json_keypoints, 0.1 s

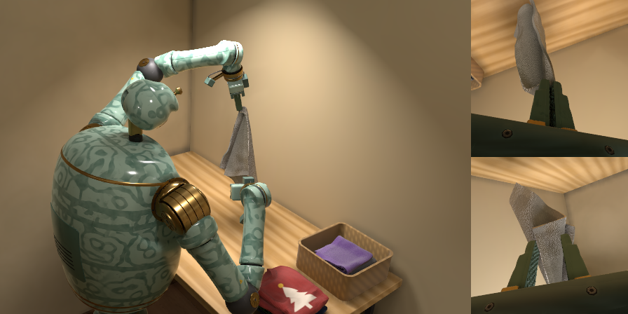R 448 -37 253, 49 80 -34, -86 52 0, 30. L 543 116 475, 35 9 -93, 49 83 27, 3. Base. Camera -548 -1109 1041, 60 68 -42, 76 -64 6
{"right": {"points": [389.6, -133.6, 294.3, 469.4, -50.0, 253.5, 426.5, -24.1, 253.4]}, "left": {"points": [501.3, 104.4, 586.8, 548.5, 125.5, 477.9, 537.1, 106.1, 471.7]}, "base": [0.0, 0.0, 0.000]}

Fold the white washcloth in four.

{"right": {"points": [389.5, -133.6, 294.3, 469.3, -50.0, 253.5, 426.5, -24.1, 253.4]}, "left": {"points": [501.2, 104.4, 586.9, 547.6, 124.1, 477.5, 537.9, 107.4, 472.2]}}
